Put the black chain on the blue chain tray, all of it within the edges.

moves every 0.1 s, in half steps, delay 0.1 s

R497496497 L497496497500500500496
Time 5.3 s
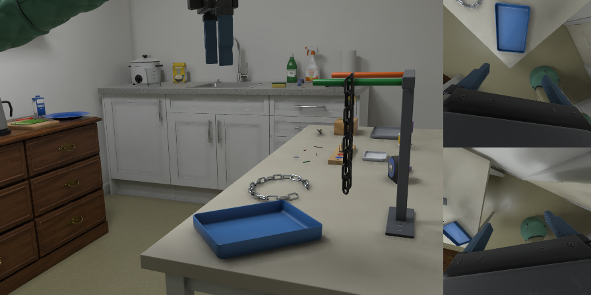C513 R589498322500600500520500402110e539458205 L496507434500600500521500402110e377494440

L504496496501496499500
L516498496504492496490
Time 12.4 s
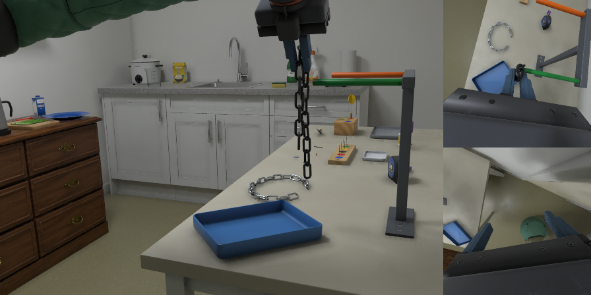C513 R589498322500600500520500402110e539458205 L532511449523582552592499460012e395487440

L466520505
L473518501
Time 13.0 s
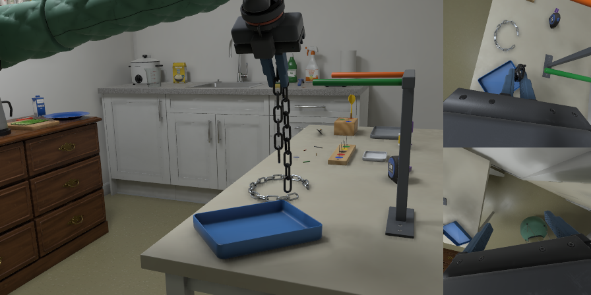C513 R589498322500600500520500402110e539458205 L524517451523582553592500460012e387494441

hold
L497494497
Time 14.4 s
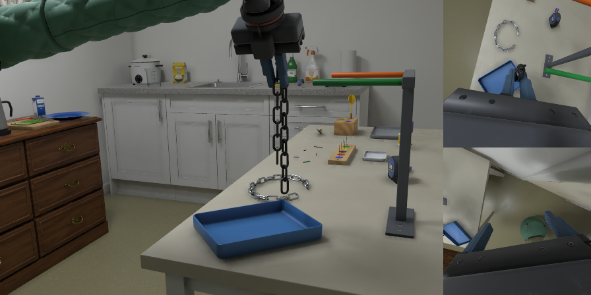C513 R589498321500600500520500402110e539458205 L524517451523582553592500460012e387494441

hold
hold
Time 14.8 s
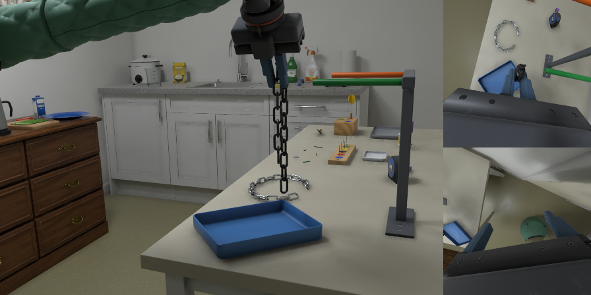C513 R589498321500600500520500402110e539458205 L524517451523582553592500460012e387494441

hold
hold
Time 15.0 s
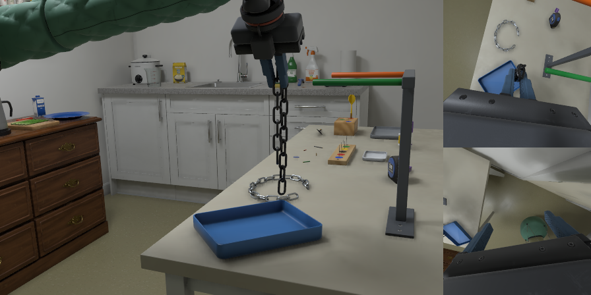C513 R589498321500600500520500402110e539458205 L524517451523582553592500460012e387494441

hold
hold
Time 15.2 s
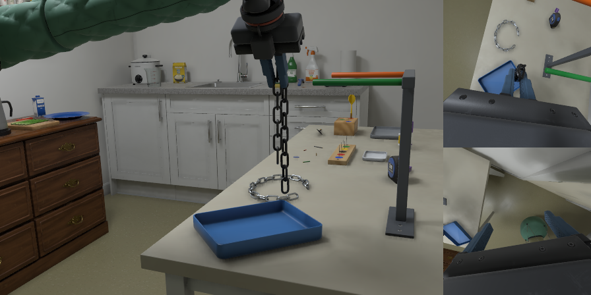C513 R589498321500600500520500402110e539458205 L524517451523582553592500460012e387494441

hold
hold
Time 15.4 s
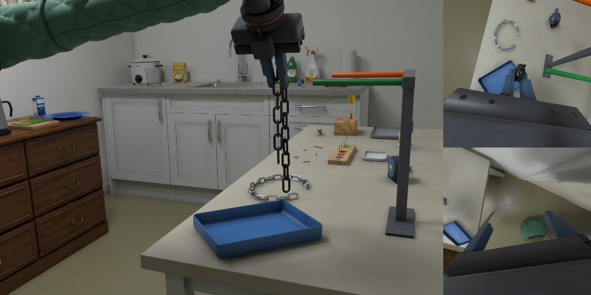C513 R589498321500600500520500402110e539458205 L524517451523582553592500460012e387494441

hold
hold
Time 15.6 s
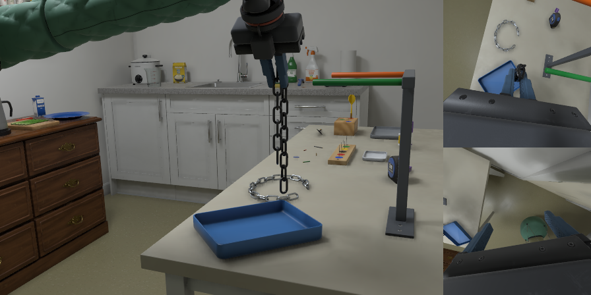C513 R589498321500600500520500402110e539458205 L524517451523582553592500460012e387494441

hold
hold
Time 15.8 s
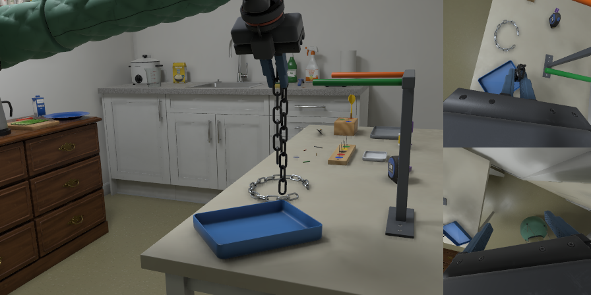C513 R589498321500600500520500402110e539458205 L524517451523582553592500460012e387494441

hold
hold
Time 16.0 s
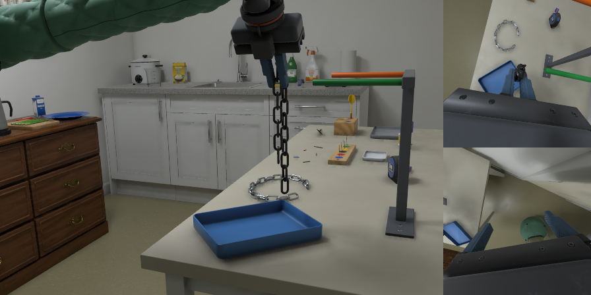C513 R589498321500600500520500402110e539458205 L524517451523582553592500460012e387494441

hold
hold
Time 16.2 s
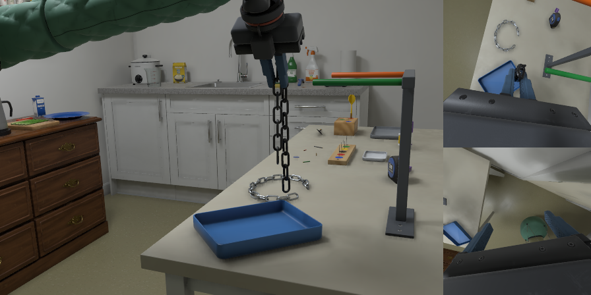C513 R589498321500600500520500402110e539458205 L524517451523582553592500460012e387494441

hold
hold
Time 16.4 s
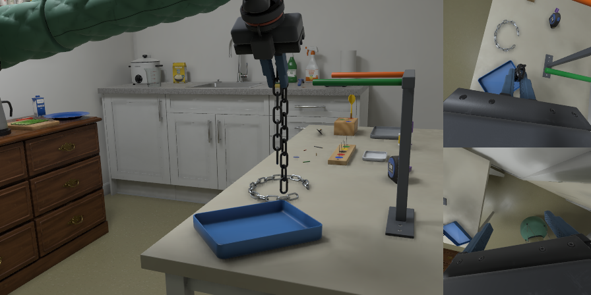C513 R589498321500600500520500402110e539458205 L524517451523582553592500460012e387494441

hold
hold
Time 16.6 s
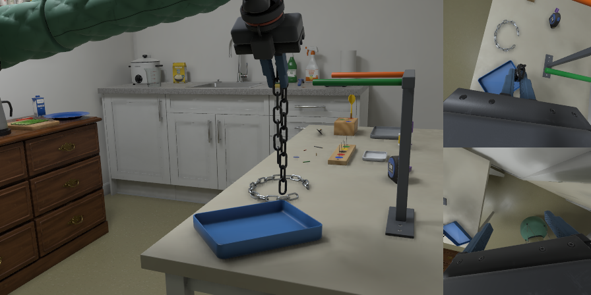C513 R589498321500600500520500402110e539458205 L524517451523582553592500460012e387494441

hold
hold
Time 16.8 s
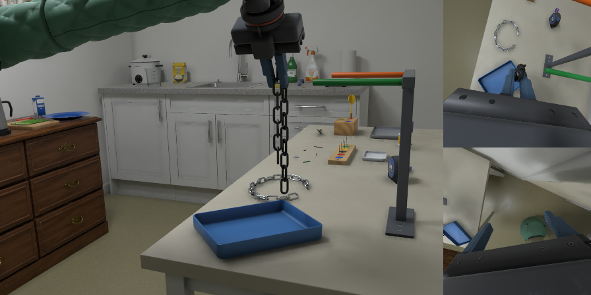C513 R589498321500600500520500402110e539458205 L524517451523582553592500460012e387494441

hold
hold
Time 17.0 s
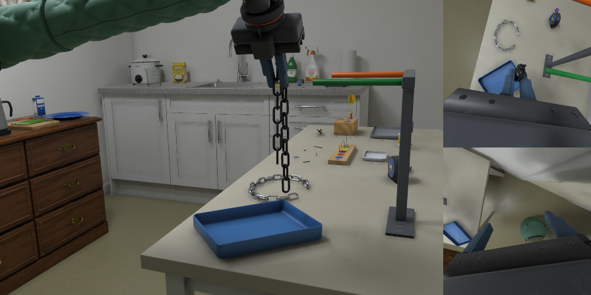C513 R589498321500600500520500402110e539458205 L524517451523582553592500460012e387494441

hold
hold
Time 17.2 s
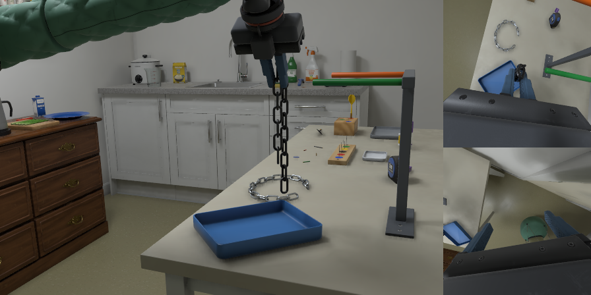C513 R589498321500600500520500402110e539458205 L524517451523582553592500460012e387494441

hold
hold
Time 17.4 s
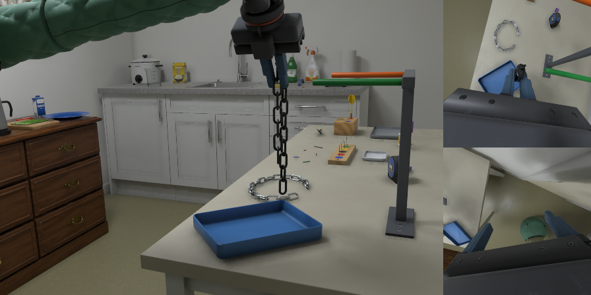C513 R589498321500600500520500402110e539458205 L524517451523582553592500460012e387494441

hold
hold
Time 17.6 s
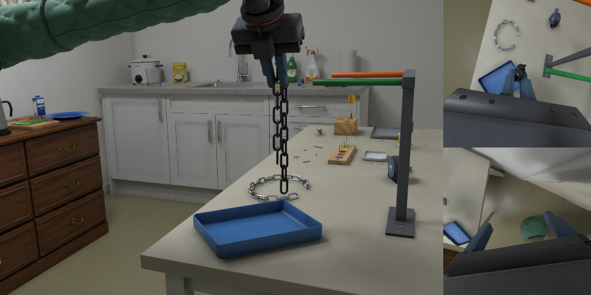C513 R589498321500600500520500402110e539458205 L524517451523582553592500460012e387494441

hold
hold
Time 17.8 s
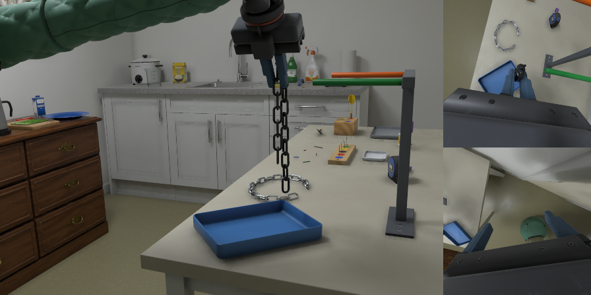C513 R589498321500600500520500402110e539458205 L524517451523582553592500460012e387494441

hold
hold
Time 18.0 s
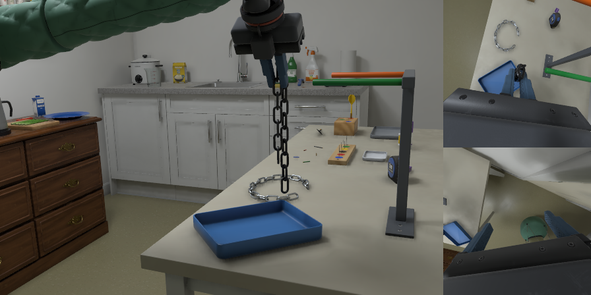C513 R589498321500600500520500402110e539458205 L524517451523582553592500460012e387494441

hold
hold
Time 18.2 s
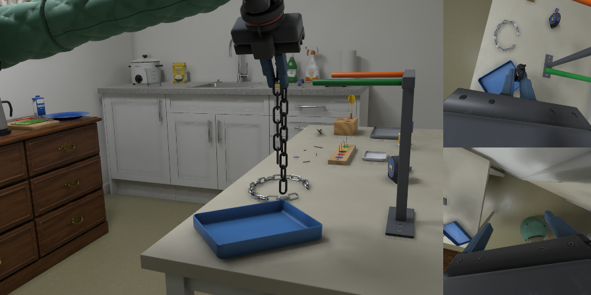C513 R589498321500600500520500402110e539458205 L524517451523582553592500460012e387494441

hold
hold
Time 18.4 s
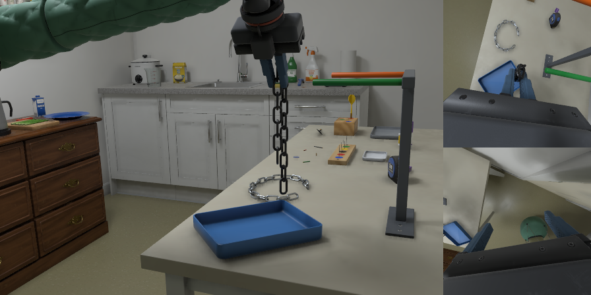C513 R589498321500600500520500402110e539458205 L524517451523582553592500460012e387494441

hold
hold
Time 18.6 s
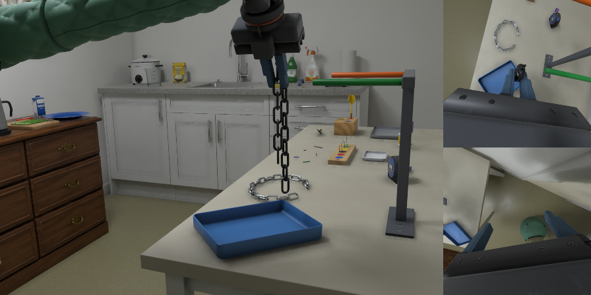C513 R589498321500600500520500402110e539458205 L524517451523582553592500460012e387494441

hold
L497502497
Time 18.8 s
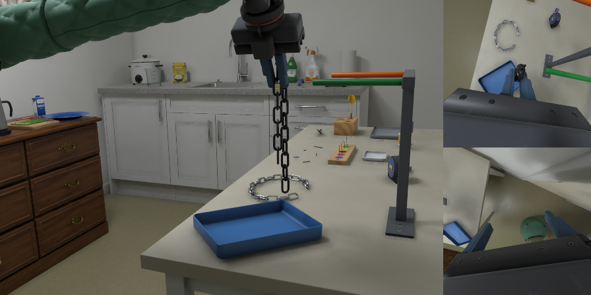C513 R589498321500600500520500402110e539458205 L524517451523582553592500460012e387494441

L494510497
L493524496
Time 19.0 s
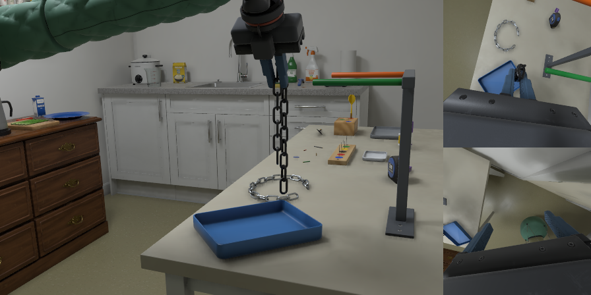C513 R589498321500600500520500402110e539458205 L523518451523582553592500460012e387495441

L489536494e500502500
L486554494e496512501
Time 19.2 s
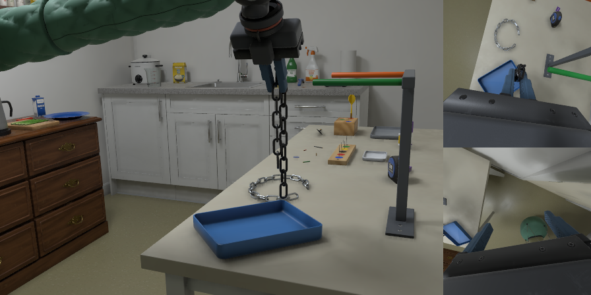C513 R589498321500600500520500402110e539458205 L523522451523582553592500461012e386496441

L485564492e494526503
L482582492
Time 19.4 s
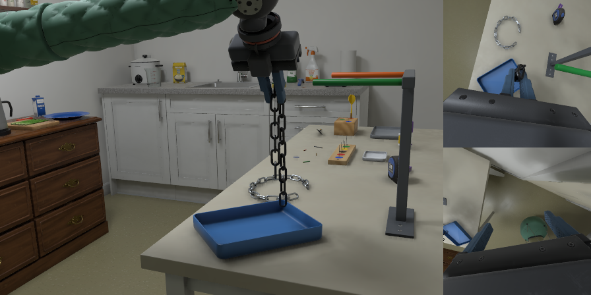C513 R589498322500600500520500402110e539458205 L522526451523582553592500460012e385497441

L482586492
L480588494
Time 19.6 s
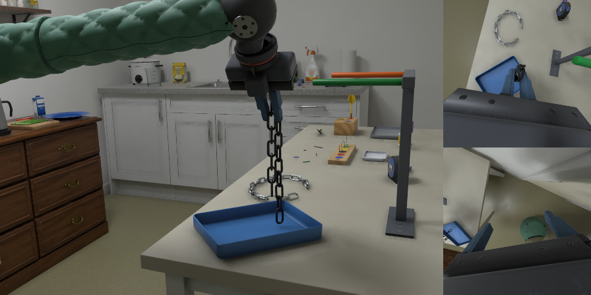C513 R589498322500600500520500402110e539458205 L520537450523582553592500461012e382503441

L479590492
L476586492
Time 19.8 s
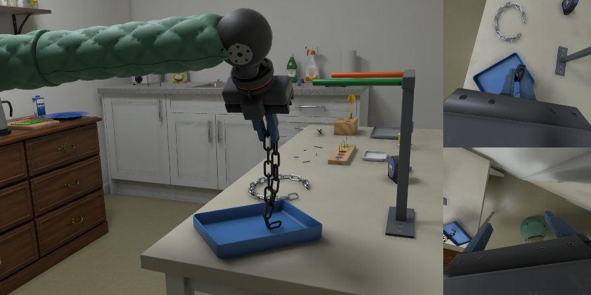C513 R589498322500600500520500402110e539458205 L519544450523582553592500461012e381504441

L472584491
L466580488
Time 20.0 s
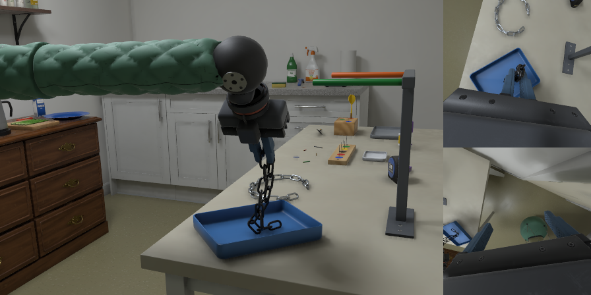C513 R589498322500600500520500402110e539458205 L516554449523582553592500461012e378507441

L458576487
L454566486
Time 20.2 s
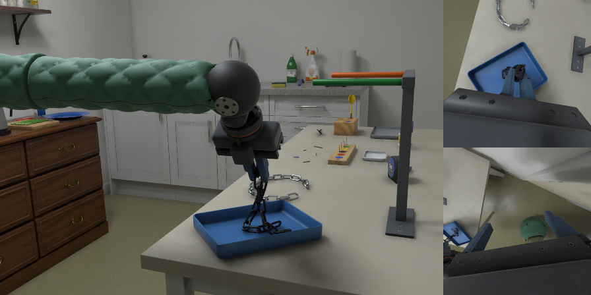C513 R589498322500600500520500402110e539458205 L513563448523582553592500461012e376509441

L454550486
L461538487
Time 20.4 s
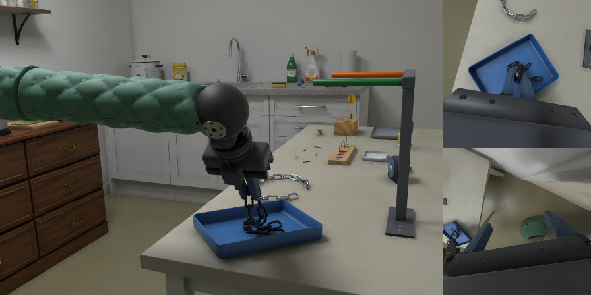C513 R589498322500600500520500402110e539458205 L508571447523582553592500461012e371512441

L468526489
L478516491
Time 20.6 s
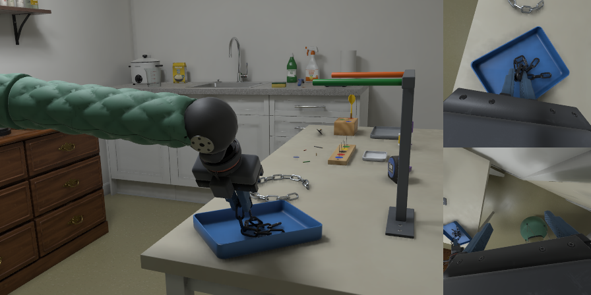C513 R589498321500600500520500402110e539458205 L504575446523582553592499460012e368514440

L487506495
L494500497
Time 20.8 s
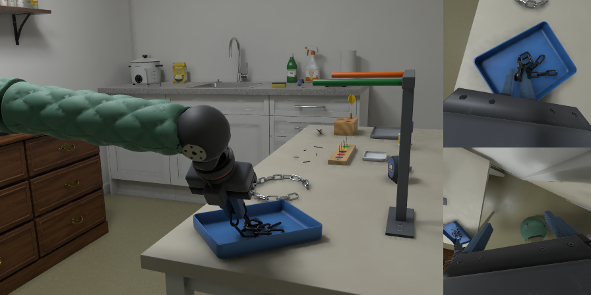C513 R589498321500600500520500402110e539459205 L502578445523582553592500460012e366515440

hold
hold
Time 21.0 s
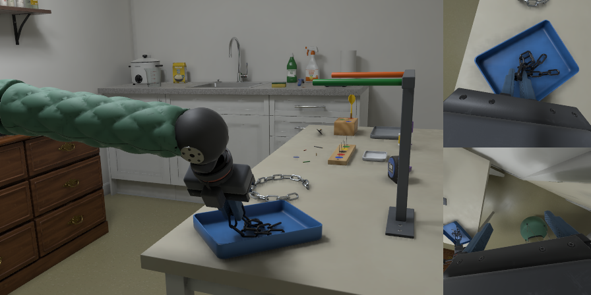C513 R589498322500600500520500402110e539459205 L501578445523582553592500460012e365515440

hold
L499496499500500500540
L497494497500500500540
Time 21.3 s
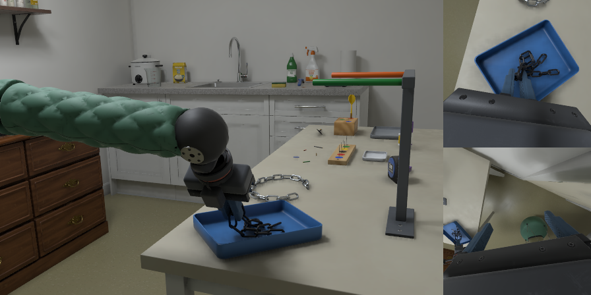C513 R589498322500600500520500402110e539459205 L501578445523582553592500460012e365515440

L496484490500500500540
L491472481501500499540
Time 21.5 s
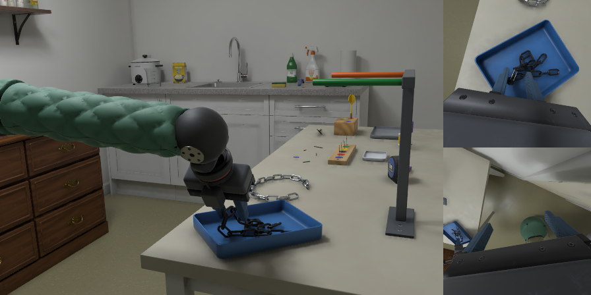C513 R589498322500600500520500402110e539459205 L501577445523582552592500460052e365515439

L484450466501500499523
L479430451500500500538
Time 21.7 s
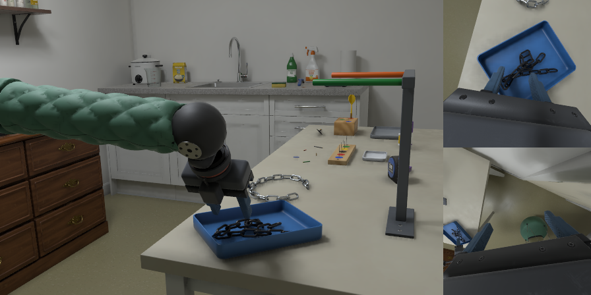C513 R589498322500600500520500402110e539459205 L500573441523582553592499460065e363516439

R497496497 L478418444
L475418444500500500519
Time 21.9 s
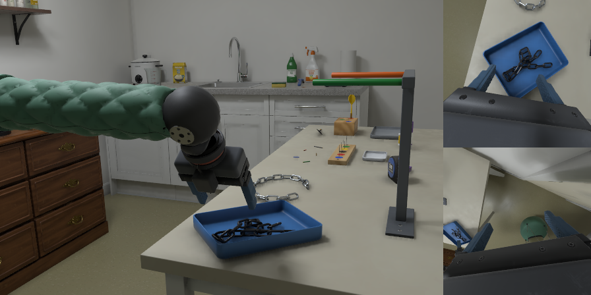C513 R589498321500600500520500402110e539458205 L497565436523582553592499460090e362516439

L475418444
L476424448500500500505
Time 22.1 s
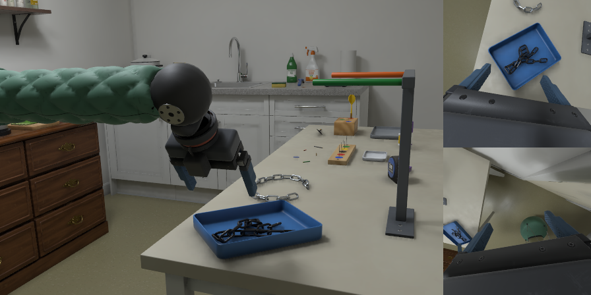C513 R589498321500600500520500402110e539459205 L495559432524582553592499460105e362516439

L484440460
L488462473
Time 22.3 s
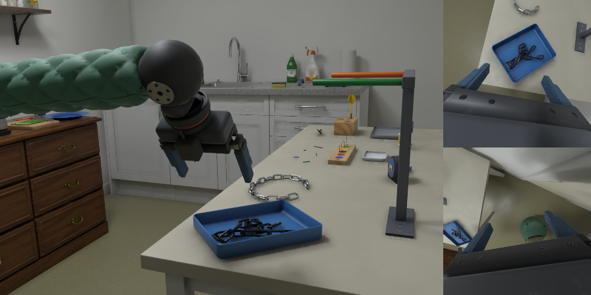C513 R589498322500600500520500402110e539459205 L493551426524582553592499460110e361516439

L493482487
L497492494
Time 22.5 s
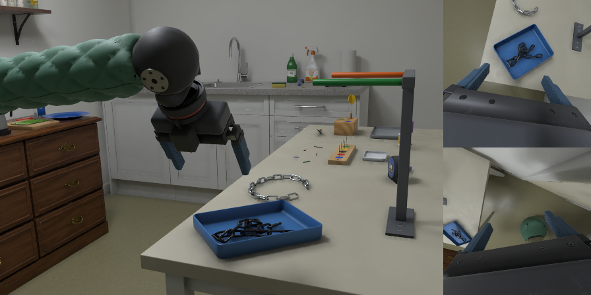C513 R589498322500600500520500402110e539459205 L492548424524582553592499460110e362515439

hold
hold
